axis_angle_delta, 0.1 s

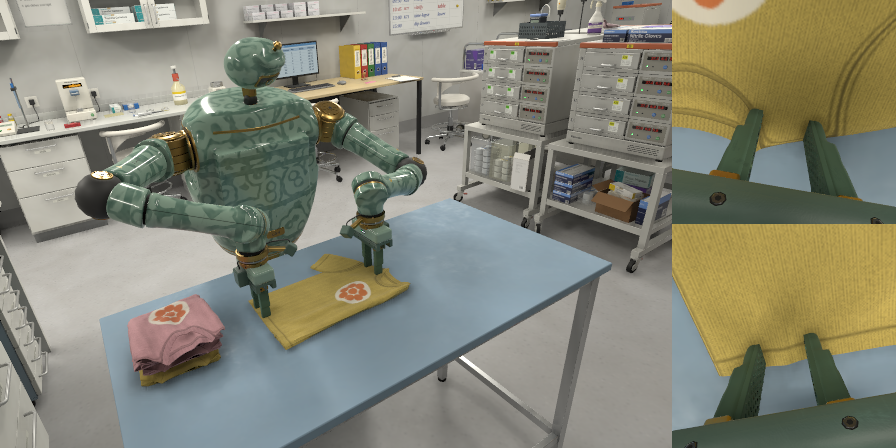R 487 -184 15, 1 0 -100, 100 -1 1, 34. L 496 121 14, 0 1 -100, -100 1 0, 36. Base. Camera 1301 -435 606, -78 45 -43, 52 85 -7

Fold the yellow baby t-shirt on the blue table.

right position: 0.0 0.0 -0.2; rotation: 0.33 -0.78 0.54 0.1; gripper: 3.4
left position: 0.0 0.0 -0.3; rotation: 0.32 0.94 0.10 0.2; gripper: 3.6
